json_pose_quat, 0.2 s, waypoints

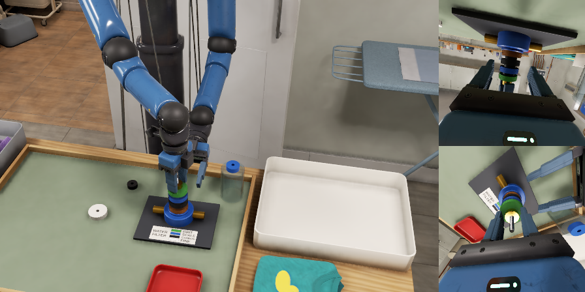R 588 105 160, 0 0 -100, -87 49 0, 37. L 520 122 104, 92 -20 -34, 21 98 0, 72. Base. Camera 1611 207 1134, -77 1 -64, 0 100 1
{"right": {"position": [0.588, 0.105, 0.160], "rotation": [0.001, -0.505, 0.863, -0.001], "gripper": 0.037}, "left": {"position": [0.520, 0.122, 0.104], "rotation": [0.571, 0.086, 0.814, -0.060], "gripper": 0.072}, "base": [0.000, 0.000, 0.000]}

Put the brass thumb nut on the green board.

{"right": {"position": [0.589, 0.105, 0.160], "rotation": [0.001, -0.298, 0.954, -0.001]}}
